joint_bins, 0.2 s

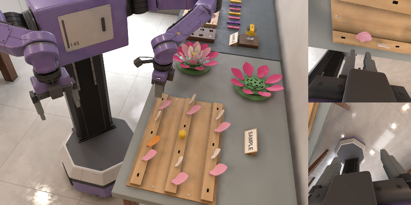R joints 152 48 41 119 -28 -92 77, 421 -213 234, 0 0 -100, 0 -100 0, 94. L joints 99 55 78 126 -55 -99 144, 389 158 104, -5 -4 -100, 70 -71 -1, 23. Torso joints 696. Base. Camera 1067 -276 840, -61 37 -70, 51 86 1

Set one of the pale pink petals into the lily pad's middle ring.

128 128 128 128 128 128 128 255 126 124 126 127 124 131 130 62 128 128 128 128
